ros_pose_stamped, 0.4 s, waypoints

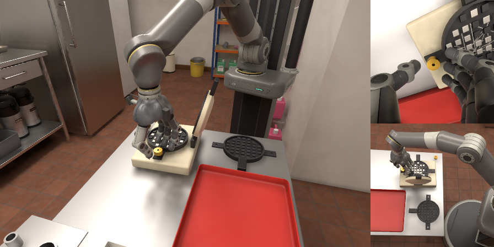R 717 -27 93, -5 0 -100, -100 5 5, 44, tips 0 -35 176, 30 32 178, 0 32 178, -30 32 178. Base. Camera 1097 368 497, -69 -51 -51, -60 80 0
pose: {position: {x: 0.7174, y: -0.0266, z: 0.0929}, orientation: {x: 0.689, y: -0.724, z: -0.017, w: 0.017}}
gripper: {position: 0.0439}
thumb: {thumb_x: 0.0000, thumb_y: -0.0348, thumb_z: 0.1760}
index: {index_x: 0.0303, index_y: 0.0324, index_z: 0.1779}
middle: {middle_x: 0.0000, middle_y: 0.0324, middle_z: 0.1777}
ring: {ring_x: -0.0303, ring_y: 0.0324, ring_z: 0.1780}
base: {forward: 0.0000, left: 0.0000, turn_left: 0.000}

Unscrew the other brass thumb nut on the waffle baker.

pose: {position: {x: 0.7171, y: -0.0265, z: 0.0868}, orientation: {x: 0.690, y: -0.724, z: -0.016, w: 0.017}}
gripper: {position: 0.0436}
thumb: {thumb_x: 0.0000, thumb_y: -0.0348, thumb_z: 0.1752}
index: {index_x: 0.0303, index_y: 0.0325, index_z: 0.1779}
ring: {ring_x: -0.0303, ring_y: 0.0325, ring_z: 0.1779}
